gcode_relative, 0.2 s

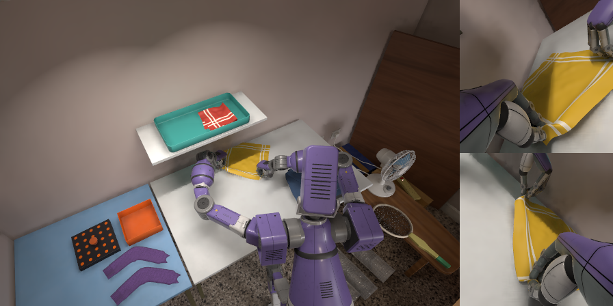R 572 114 13, 1 1 -100, 80 60 1, 3, tips 17 41 120, 21 56 123, 4 62 123, -13 62 122. L 664 333 43, 11 -9 -99, -74 66 -14, 0, tips 16 -39 125, 22 -52 126, 9 -52 126, -13 -47 122. Base. Camera -418 371 1329, 67 -5 -74, -11 -99 -3

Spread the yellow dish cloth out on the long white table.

T1 G91 G1 X-0.9 Y-1.3 Z0.3 A0.0 B0.0 C0.0 S4.6
T1 M100 (thumb) -1.2 -8.1 3.3
T1 M100 (index) 0.1 2.6 1.8
T1 M100 (middle) 0.0 -0.2 0.9
T1 M100 (ring) 0.0 -3.1 0.1
